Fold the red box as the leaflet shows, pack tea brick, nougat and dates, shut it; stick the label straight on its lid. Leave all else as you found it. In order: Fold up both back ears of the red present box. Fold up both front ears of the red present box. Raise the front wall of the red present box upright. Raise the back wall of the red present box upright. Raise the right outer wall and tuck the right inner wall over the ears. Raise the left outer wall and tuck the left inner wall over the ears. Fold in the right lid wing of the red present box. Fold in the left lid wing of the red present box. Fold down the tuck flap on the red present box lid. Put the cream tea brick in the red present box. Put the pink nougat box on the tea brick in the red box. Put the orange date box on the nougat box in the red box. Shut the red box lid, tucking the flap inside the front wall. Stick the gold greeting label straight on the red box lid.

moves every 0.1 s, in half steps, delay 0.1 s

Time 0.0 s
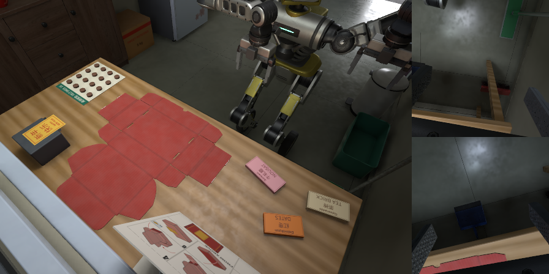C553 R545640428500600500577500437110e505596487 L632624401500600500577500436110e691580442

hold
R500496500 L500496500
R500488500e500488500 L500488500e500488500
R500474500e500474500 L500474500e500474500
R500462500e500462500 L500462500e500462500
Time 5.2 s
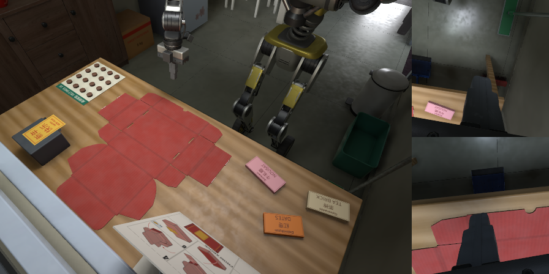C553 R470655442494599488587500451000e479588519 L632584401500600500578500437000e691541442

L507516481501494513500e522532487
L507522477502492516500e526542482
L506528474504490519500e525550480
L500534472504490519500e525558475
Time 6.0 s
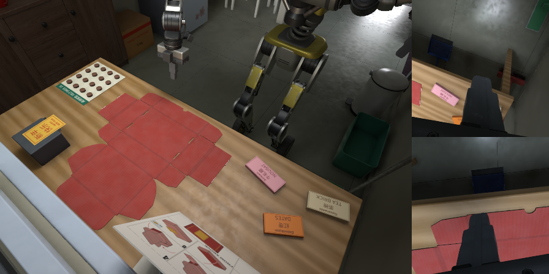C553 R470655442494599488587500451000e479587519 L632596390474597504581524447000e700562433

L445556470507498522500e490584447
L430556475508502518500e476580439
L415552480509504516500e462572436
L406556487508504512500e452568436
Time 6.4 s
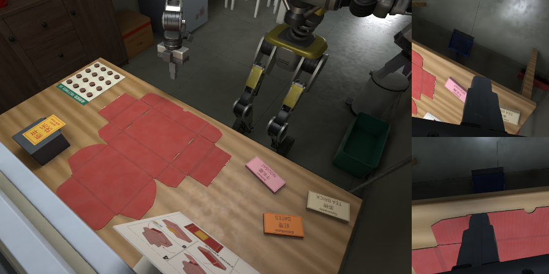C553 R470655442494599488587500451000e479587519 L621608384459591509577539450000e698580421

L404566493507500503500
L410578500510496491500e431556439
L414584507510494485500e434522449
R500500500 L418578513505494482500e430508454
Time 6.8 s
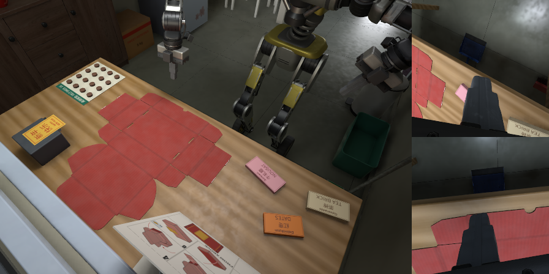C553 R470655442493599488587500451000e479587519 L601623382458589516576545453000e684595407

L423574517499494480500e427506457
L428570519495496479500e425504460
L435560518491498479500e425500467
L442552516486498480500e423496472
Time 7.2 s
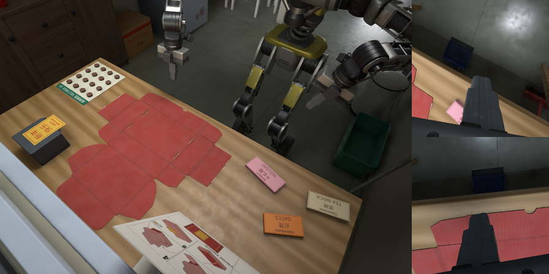C553 R470656442493599488587500451000e479588519 L583639386471594515584533456000e668596397

L449546515483500483500e427490478
L457540511482500485500e440486483
L465532508482500486500e445482487
L473526504483500489500e450484491
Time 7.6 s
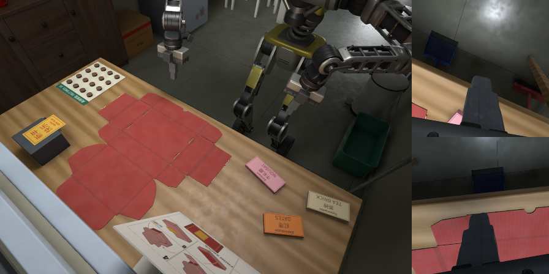C553 R470655442493599488587500451000e479587519 L572650389484599504587516454000e652594392

L478520500484500492500e459488495
L484516498486502492500e463486496
L485510499490502494500e471484497
L489506500493500497500
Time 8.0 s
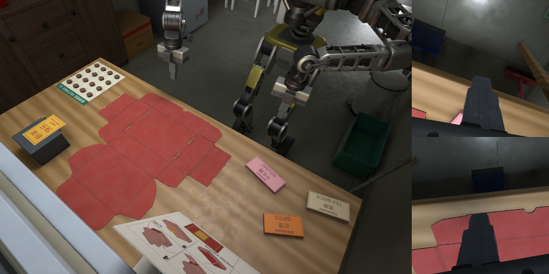C553 R470655441493599488587500451000e479587519 L567655389492599492588503452000e642591391

L496504500496500499500
hold
hold
hold
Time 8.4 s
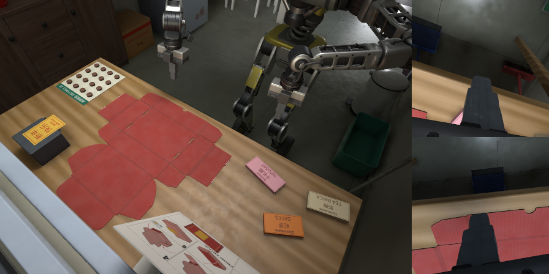C553 R470655442494599488587500451000e479588519 L565656389493599488588500452000e640590391

B500500494
B500500479
R499500502 B500500462
L497498501 B500500453
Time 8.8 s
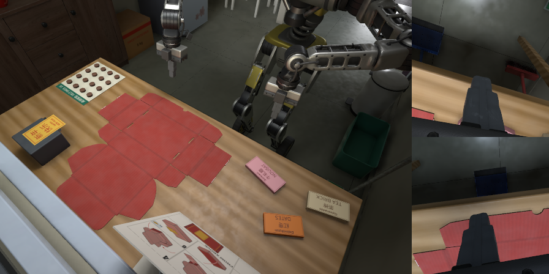C553 R467655447493599488585500448000e480588522 L560656391493599489586500448000e637590390

R499500502 B500500456
R500500500 B500500471
B502500490
R501500496 L503500499 B508500500
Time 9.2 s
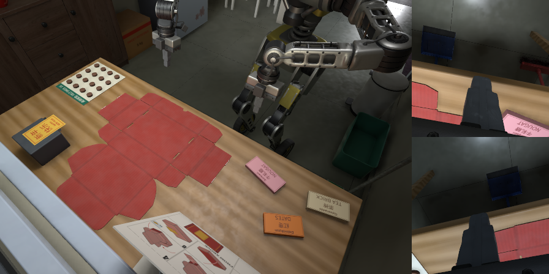C553 R461655463492599489579500439000e482588538 L547655396492599489579500439000e621590387

B519500502
L499502497 B531500501
B542500500
B550500500
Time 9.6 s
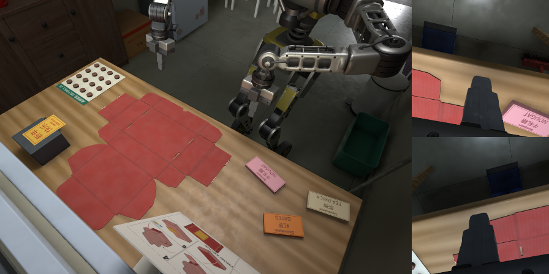C553 R454655455492599489579500439000e476588532 L541655389491599489580500439000e616590381

B556500500
B561500500
B565500500
B565500500
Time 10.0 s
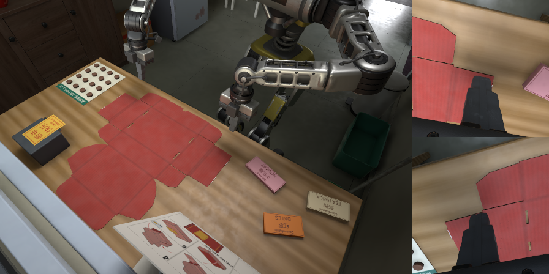C553 R435655438492599489579500439000e459588516 L522655372492599489580500439000e598590365

B564500500
B560500500
B555500500
B548500500
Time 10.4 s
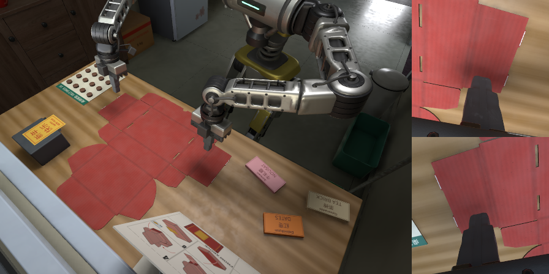C553 R414655420492599489579500439000e438588497 L501656354492599490580500439000e578590346

B539500500
B529500500
B518500500
hold
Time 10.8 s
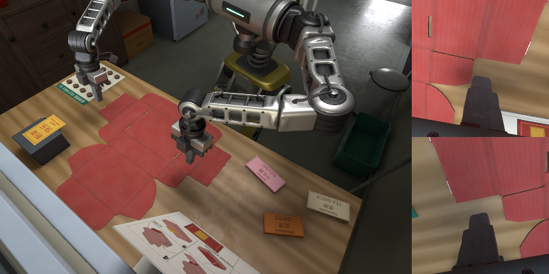C553 R402656409492599489579500439000e425588485 L489656343492599490580500439000e564590334

hold
hold
hold
hold
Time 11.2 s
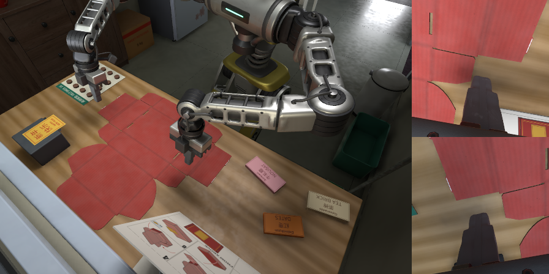C553 R402655409492599489579500439000e423588484 L489655343492599489580500439000e563590333

hold
hold
R499532474 L495532485
R499564452500498500500 L490566470500498500500
R499582452500496500500 L488584470
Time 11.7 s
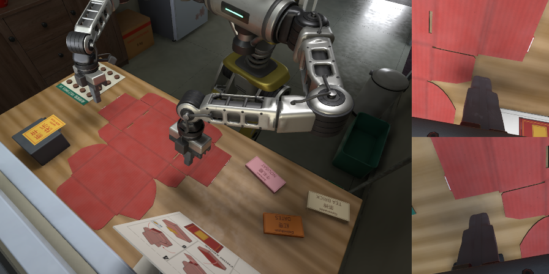C553 R402658407492599489579500439000e424589481 L489658341491599489580500439000e563591333

R498580465499496502500 L488578480497498501500
R498566482 L493562491497498501500
R500546496 L499546497
R500524500 L502524501
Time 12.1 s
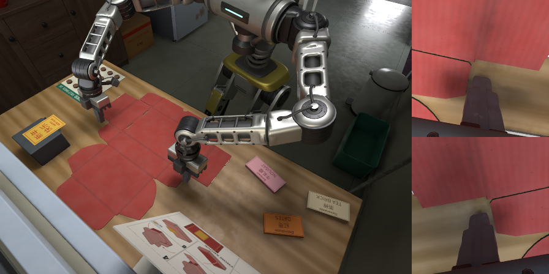C553 R402674399492599489581500441000e426598471 L486674337492599489581500441000e559599334

L500506500
hold
hold
R507504492 L492504505e487494501
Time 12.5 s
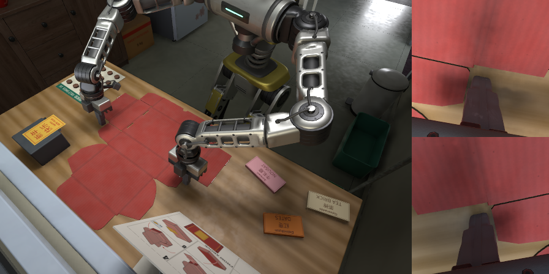C553 R402677399491599488581500441000e426599470 L486677337491599488581500441000e559600335

R514504486 L484504509e480494503
R514504486 L481504510e486500503
R508502490 L489502506e493502502
R507494494 L492494505
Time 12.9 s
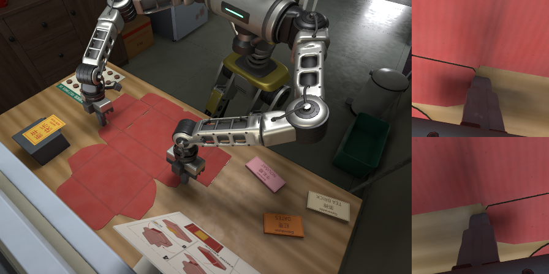C553 R403677398491599489581501441000e427599469 L485677337493599488581499441000e557599335

R507482492 L492482505
R510470491 L491470507
R513464490 L487464510
R515466489 L485466511
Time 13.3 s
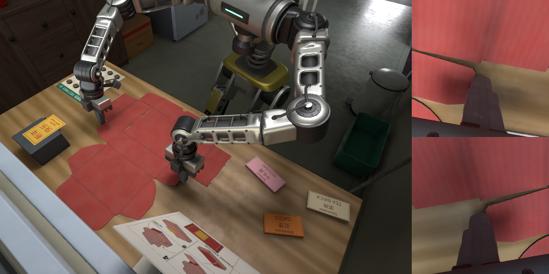C553 R403673397490599489580501441000e426598470 L485673338493599488581499441000e557598335

R515472489498500495500 L486470509505502504500
R500494500491500486500 L502492501511502515500
R485518511483498476500 L517516489517500524500
R484536513486500482500 L517534489512500518500
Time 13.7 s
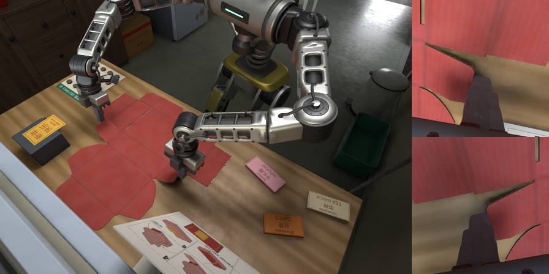C553 R403670397497599485580493441000e426596471 L484670338486599493580507441000e559597334

R494540504 L506540496
R503526497 L495528502
R509504493500500500500 L489506506502500501500
R512482492496500494500 L488480508504500506500
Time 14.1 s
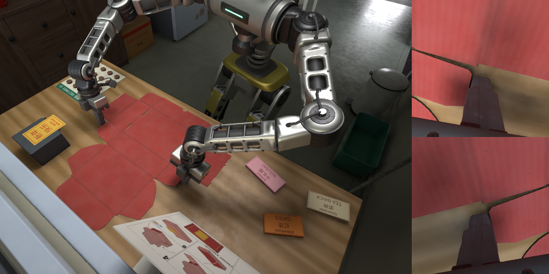C553 R403676398503598480580486441000e426601473 L485676337481598497580514441000e565601334

R513464490492500488500 L487464510508500512500
R522454483489500485500 L479454515511500517500
R530454477489500485500 L471452521511500517500
R542460469491498486500 L461456530510500513500e487486499
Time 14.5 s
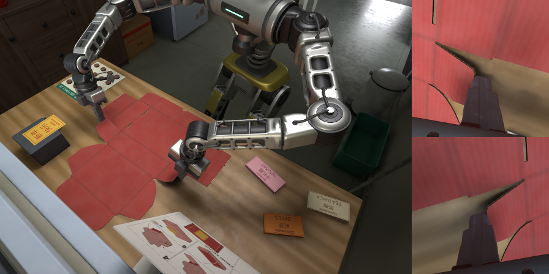C553 R405668396510596475578476442000e425600475 L482668339472596502578524443000e567600334

R550468464494498489500 L451466537507500509500
R553480463496500494500 L447480537504500506500
R554492461 L446492539
R552506460 L447506537
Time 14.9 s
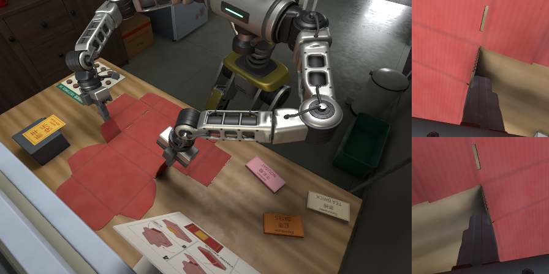C553 R416662388516594471577469444000e425598473 L472662347467594507577531444000e562598334

R550518464e508500469 L450518536
R544530470 L455530532
R536538473 L464538527e457514516
R527542480 L475544520
